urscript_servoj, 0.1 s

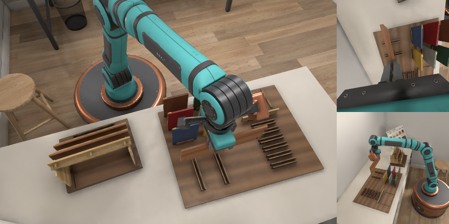R joints -6 16 66 0 98 -73, 803 77 272, 0 0 -100, -98 20 0, 5. Base. Camera 998 -154 930, -45 23 -86, 47 88 -1
servoj([-0.1025, 0.2740, 1.1586, 0.0043, 1.7017, -1.2702])
rq_move(243)
set_base([0.000, 0.000, 0.0000])

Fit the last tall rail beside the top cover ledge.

servoj([-0.0157, 0.2114, 1.2269, -0.0050, 1.6980, -1.3730])
rq_move(255)
set_base([0.000, 0.000, -0.0001])
